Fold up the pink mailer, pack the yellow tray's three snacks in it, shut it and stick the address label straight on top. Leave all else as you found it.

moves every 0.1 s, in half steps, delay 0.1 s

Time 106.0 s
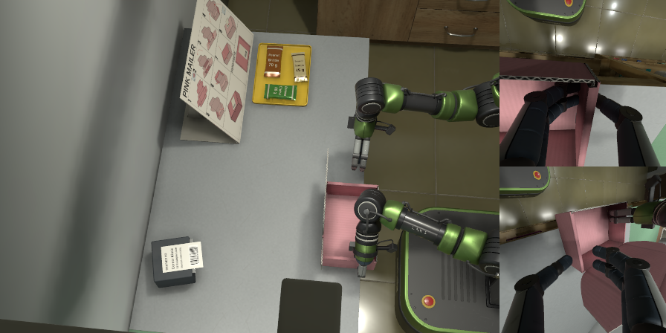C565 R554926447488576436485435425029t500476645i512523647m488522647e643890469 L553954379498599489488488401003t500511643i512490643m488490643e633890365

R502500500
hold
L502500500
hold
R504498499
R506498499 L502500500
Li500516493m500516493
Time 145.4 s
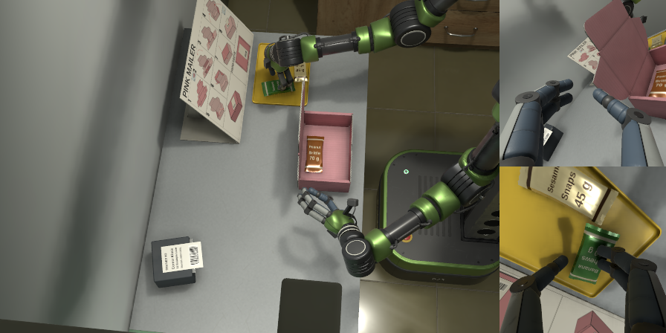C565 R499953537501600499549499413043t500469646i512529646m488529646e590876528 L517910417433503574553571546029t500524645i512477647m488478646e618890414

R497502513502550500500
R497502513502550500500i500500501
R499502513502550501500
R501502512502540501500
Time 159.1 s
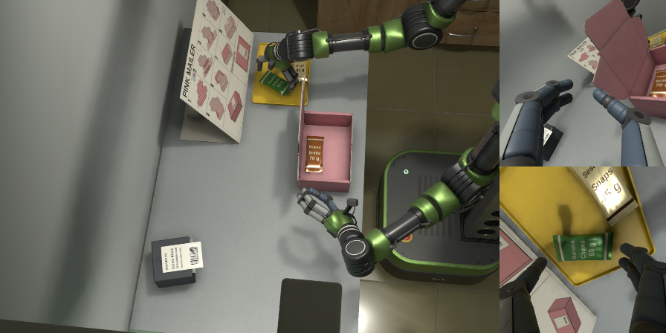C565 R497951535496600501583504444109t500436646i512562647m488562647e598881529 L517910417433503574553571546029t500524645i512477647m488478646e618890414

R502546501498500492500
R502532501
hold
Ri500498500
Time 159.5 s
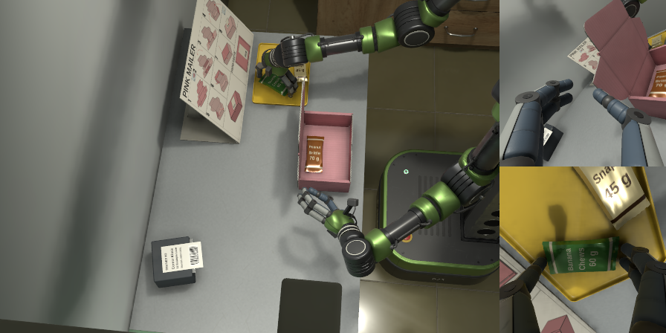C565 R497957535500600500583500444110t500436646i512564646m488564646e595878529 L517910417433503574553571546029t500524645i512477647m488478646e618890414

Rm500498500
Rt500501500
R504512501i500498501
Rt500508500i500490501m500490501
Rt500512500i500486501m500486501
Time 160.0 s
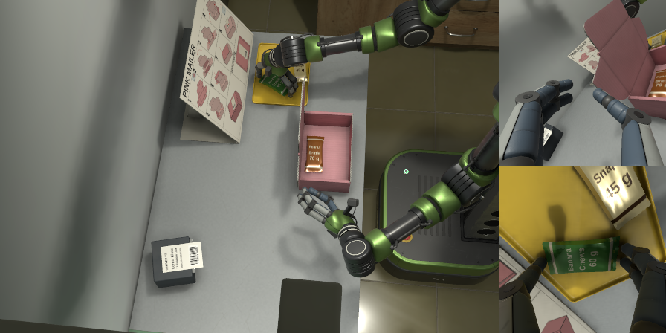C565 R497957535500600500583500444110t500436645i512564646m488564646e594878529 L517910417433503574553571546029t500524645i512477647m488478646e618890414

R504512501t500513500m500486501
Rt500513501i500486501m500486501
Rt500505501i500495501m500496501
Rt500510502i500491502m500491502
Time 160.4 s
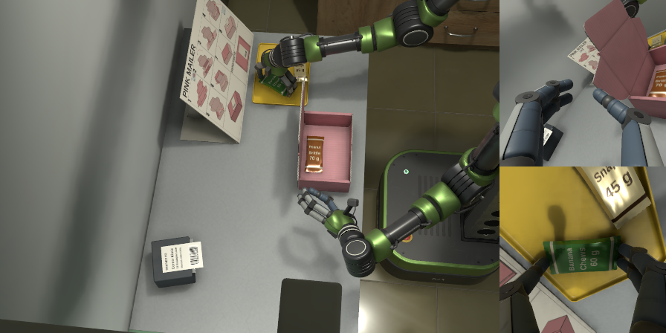C565 R496957535501600499583499444099t500442645i512559646m488558646e594878529 L517910417433502574553571546029t500524645i512477647m488478646e618890414

Rt500516502i500487502m500487502
R506514501t500518501i500485502m500485502
Ri500484502
hold
Rm500484502
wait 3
R507494503500500502500
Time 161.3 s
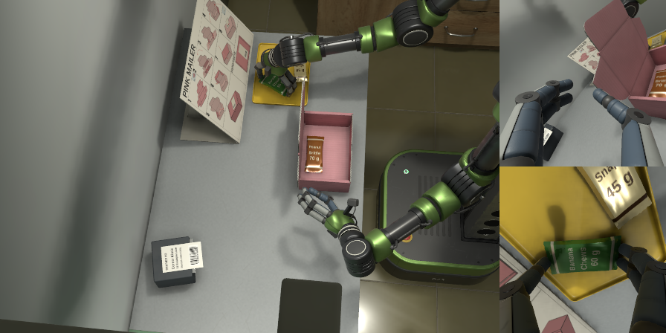C565 R496957535500600499583499444098t500443645i512559646m488558646e594878529 L517910417433503574553571546029t500524645i512477647m488478646e618890414

R509470502501500506500
R510442506502500516500
R514416507503502528500
R529408510502510533500
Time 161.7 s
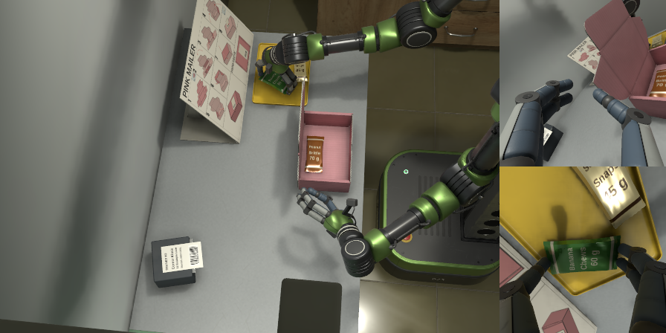C565 R497950535494600500583505444098t500443645i512558646m488558647e601882530 L516910417433503574553571546029t500524645i512477647m488478646e618890414

R544410510498520533500
R554428510493532524500
R560448508487540515500
R562466508485544506500
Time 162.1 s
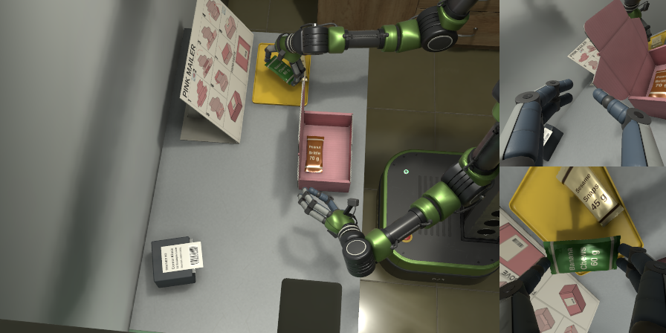C565 R504938537479598500572516433098t500443645i512558646m488558647e615887530 L517910417433502574553571546029t500524645i512477647m488478646e618890414

R563474506482546500500
R563478506481546498500
R564480503481548496500
R566482501481548496500
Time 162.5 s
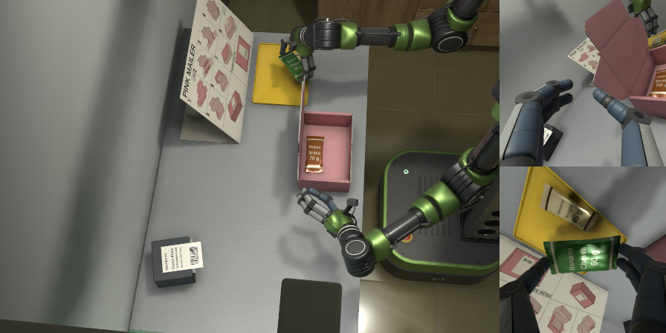C565 R514934537478597495553508415098t500443645i512558646m488558647e622889530 L517910417433503574553571546029t500524645i512477647m488478646e618890414

R565482497481546496500
R566484491481546496500
R566484482481546496500
R568486474481546496500
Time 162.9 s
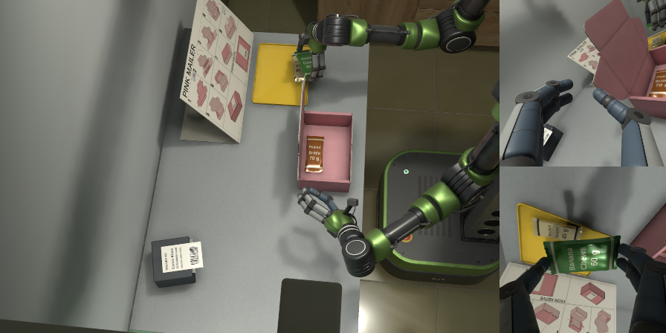C565 R524931536477597490529497404098t500443645i512558646m488558647e628890531 L517910417433503574553571546029t500524645i512477647m488478646e618890414

R570488465481546496500
R569490455480546494500
R567492443480544494500
R556494417481538496500
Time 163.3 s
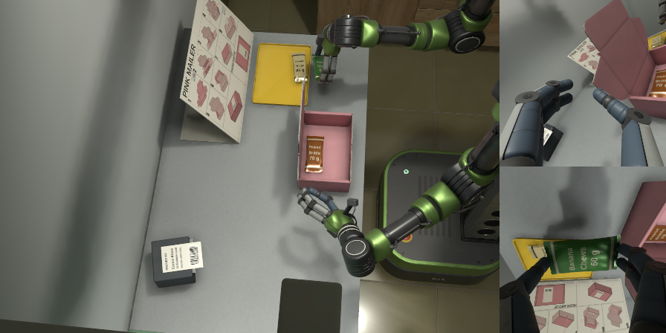C565 R535930529476596486503486401098t500443645i512558646m488558647e633891530 L517910417433503574553571546029t500524645i512477647m488478646e618890414

R544496393483528498500
R525500373487518499500
R513504363489508498500
R501506358489502498500
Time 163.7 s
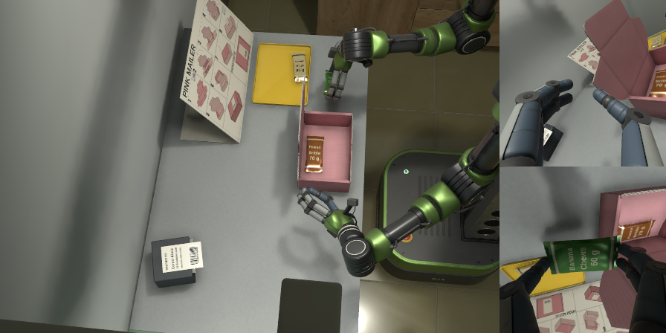C565 R540929513474595483490479403098t500443645i512558646m488558647e635891530 L517910417433503574553571546029t500524645i512477647m488478646e618890414

R499506356490500500500
R497504357
R499504356492498502500
R497504357492498502500
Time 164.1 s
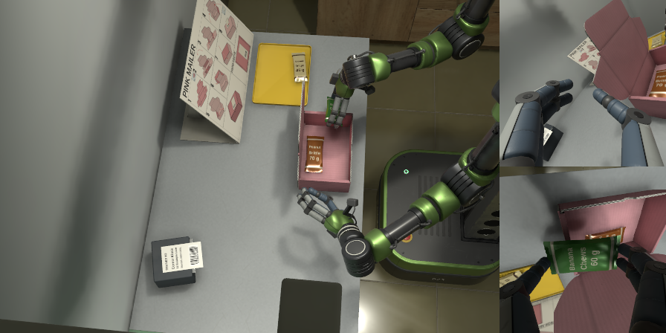C565 R540931487474594479489475404098t500443645i512558646m488558647e627890524 L517910417433503574553571546029t500524645i512477647m488478646e618890414

R499504365490498500500
R500502403
R502500446
hold
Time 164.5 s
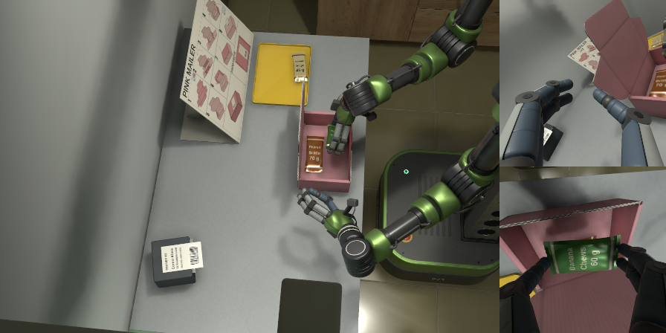C565 R539931470473593475490472405098t500443645i512558646m488558647e622888518 L517910417433503574553571546029t500524645i512477647m488478646e618890414

R503500497498500500500
R502498501
hold
R500520500505500497500
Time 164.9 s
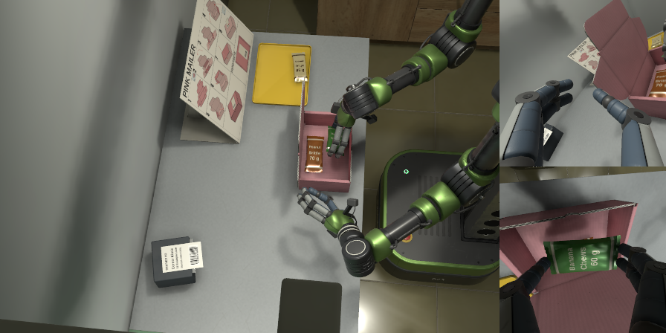C565 R539932469473593474490471405098t500443645i512558646m488558647e622888517 L517910417433503574553571546029t500524645i512477647m488478646e618890414

R500560498516498490500
R500592498525498484500
R500602498531498482500
R500598498532498486500
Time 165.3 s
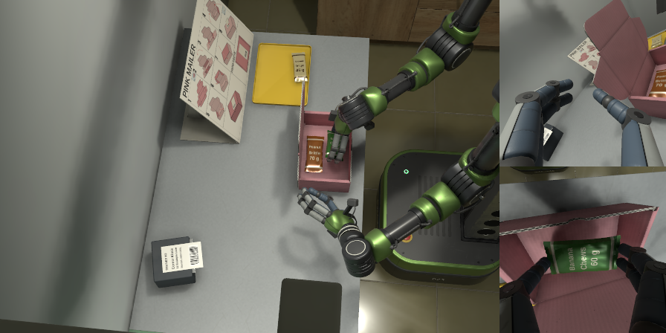C565 R539941469479596483489480403098t500443645i512558646m488558647e619887514 L517910417433503574553571546029t500524645i512477647m488478646e618890414

R501588498530498489500
R502570500523500493500
R502540501513500495500
R503516503506500499500
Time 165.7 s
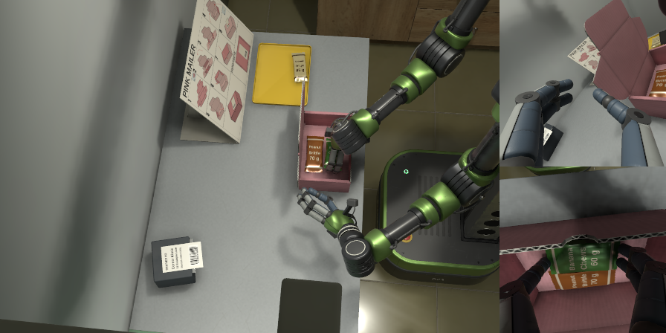C565 R539955468486599498489496401098t500443645i512558646m488558647e611883507 L517910417433503574553571546029t500524645i512477647m488478646e618890414

hold
hold
R502500501
R502500501500500500500t500513501i500489501m500489501
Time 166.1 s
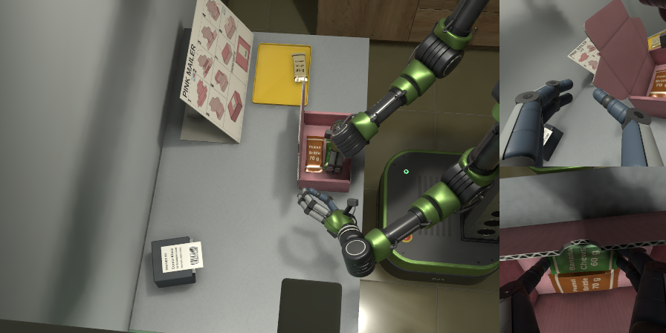C565 R539956469486599500489498401098t500443645i512558646m488558647e610882505 L517910417433503574553571546029t500524645i512477647m488478646e618890414

Rt500504500i500496500m500496500
Rt500499500i500501500m500501500
Rt500498500i500502500m500502500
Rt500497500i500503500m500503500
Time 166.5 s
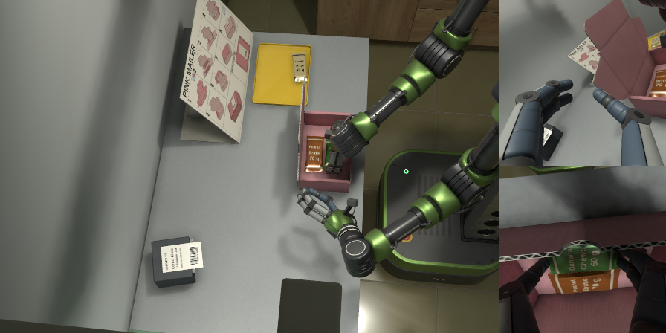C565 R539957469486599500489498401102t500441645i512560646m488559646e610882505 L517910417433503574553571546029t500524645i512477647m488478646e618890414

Rt500496500i500504500m500504500
Rt500489500i500509500m500510500
Ri500506500m500507500
hold
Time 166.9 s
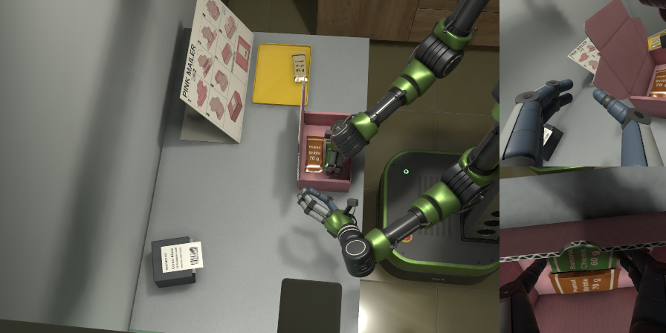C565 R539957469486599500489498401119t500432645i512568646m488568646e610882505 L517910417433503574553571546029t500524645i512477647m488478646e618890414

Rt500499500
R502494501498500500500
R502472501490500502500t500501501
R503444503481500507500
R503418505474500510500
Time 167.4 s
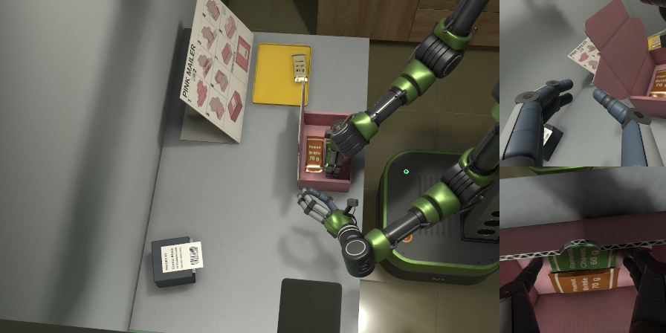C565 R539955468485599497489496401121t500430645i512568646m488568646e612883507 L517910417433503574553571546029t500524645i512477647m488478646e618890414

R504400509468502514500
R505390521469502516500
R506390542471502517500
R505416575
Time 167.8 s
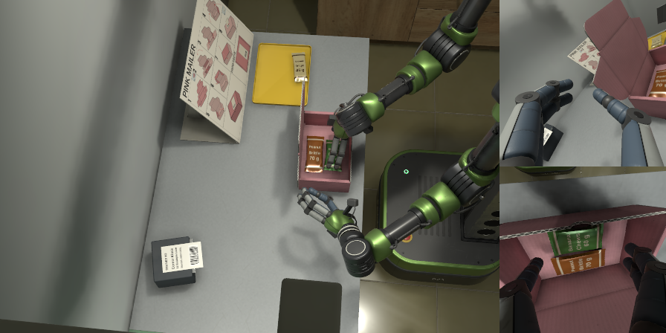C565 R539939470478596481489478403121t500431646i512568646m488568646e620887516 L517910417433503574553571546029t500524645i512477647m488478646e618890414

R507446605492502508500
R505474626501502504500
R505488634506500501500
R506494636508500500500
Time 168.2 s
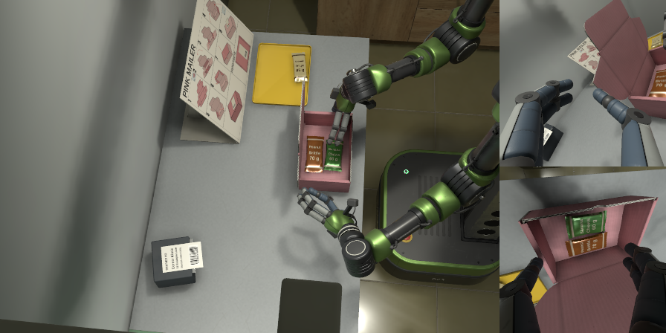C565 R540930486474593476490473404120t500431646i512568646m488568646e628890524 L517910417433503574553571546029t500524645i512477647m488478646e618890414

R506494636508500498500
R506496636508500498500
R504496637510500498500
R495498635512498497500
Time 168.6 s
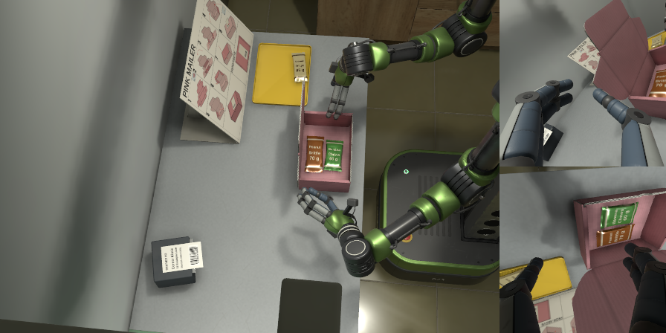C565 R540929505475594479490476403120t500431646i512568646m488568646e632891528 L517910417433503574553571546029t500524645i512477647m488478646e618890414

R482500630516496496500
R457504621521490493500
R434508610526484490500
R415514600530480489500
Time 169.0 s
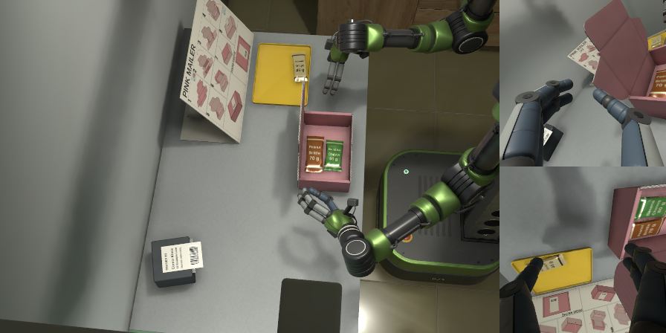C565 R537930529478597486493485401120t500431646i512568646m488568646e630890530 L517910417433503574553571546029t500524645i512477647m488478646e618890414

R407520594528480489500
R409534592522484491500
R418544585515490494500
R443536563
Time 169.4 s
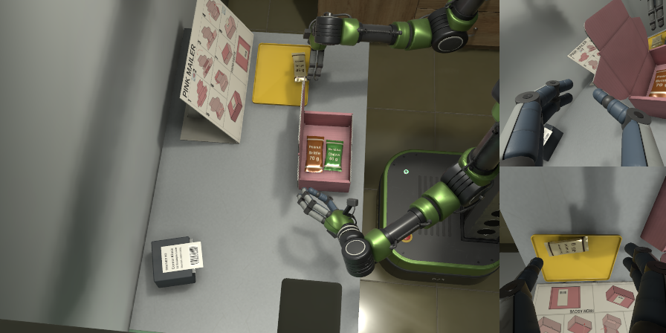C565 R522934544486599498503499400120t500431646i512568646m488568646e615887531 L517910417433503574553571546029t500524645i512477647m488478646e618890414

hold
R491506513
R500500502502500501500
hold
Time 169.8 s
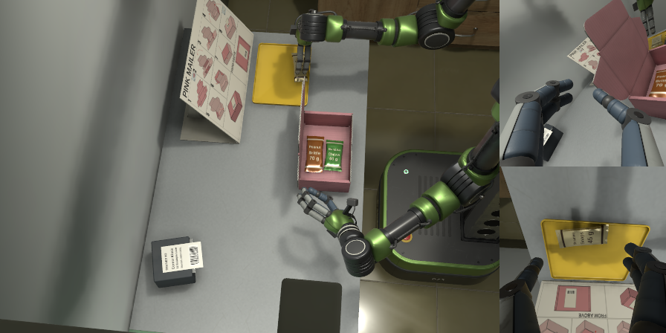C565 R517938551486599500504501400120t500431646i512568646m488568646e612886532 L517910417433503574553571546029t500524645i512477647m488478646e618890414

hold
hold
hold
R498542499497500488500
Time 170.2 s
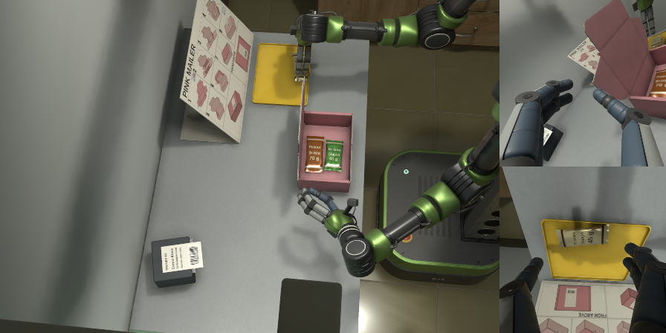C565 R517938550486599501504502400120t500431646i512568646m488568646e612886532 L517910417433503574553571546029t500524645i512477647m488478646e618890414

R495580497497498478500
R495598497496498476500
R498586499498500482500
R500570500500500490500
